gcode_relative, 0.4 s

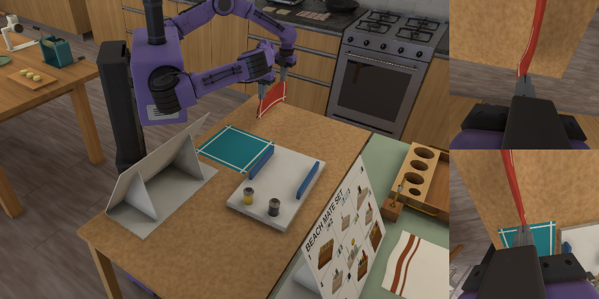R 483 107 968, 0 0 -100, 72 -69 0, 2. L 633 263 968, 0 0 -100, -72 70 0, 1. Base. Camera 73 -1210 1724, 14 78 -61, 98 -18 0

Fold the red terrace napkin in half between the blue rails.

T1 G91 G1 X-11.7 Y-67.9 Z24.3 A-0.1 B0.4 C14.4 S0.0
T2 G91 G1 X-57.1 Y-36.1 Z23.7 A0.1 B0.1 C14.8 S0.0
